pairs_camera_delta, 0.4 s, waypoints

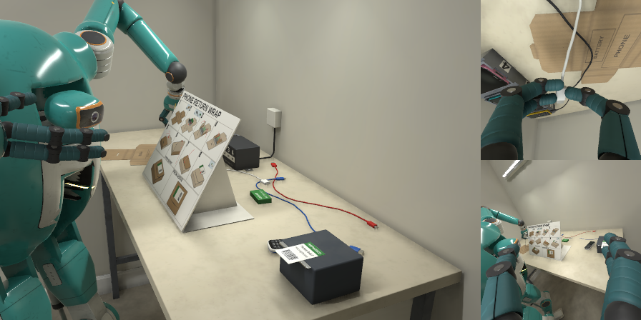R -238 -52 562, 53 -18 83, 79 44 -42, 126, tips 0 -75 146, 12 74 147, -12 74 147. L -232 -117 1576, -8 73 68, -100 -8 -4, 5, tips 0 14 130, 12 -4 131, -12 -13 131. Base. Camera 497, 1 -95 -32

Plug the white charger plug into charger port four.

R: position x=+1 y=+0 z=+0 rotation rx=-0.1 ry=+0.1 rz=-0.2 | L: position x=+70 y=+17 z=-47 rotation rx=-12.2 ry=+31.1 rz=+11.9 grip=-5 thumb thumb_x=+0 thumb_y=-7 thumb_z=-5 index index_x=+0 index_y=+6 index_z=-4 middle middle_x=+0 middle_y=+7 middle_z=-3 | base forward=+0 left=+0 turn_left=+0.0
